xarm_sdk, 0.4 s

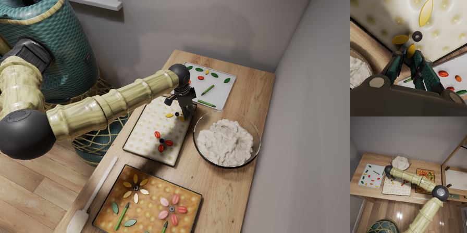R 747 -164 46, 16 6 -99, -39 92 0, 22. Camera 836 -698 802, -15 54 -83, 98 22 -4
arm.set_servo_cartesian([747.3, -163.6, 46.2, -179.7, 9.9, -157.1])
arm.set_gripper_position(164)

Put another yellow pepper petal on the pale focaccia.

arm.set_servo_cartesian([740.3, -152.4, 68.8, -179.9, 9.7, -153.6])
arm.set_gripper_position(167)
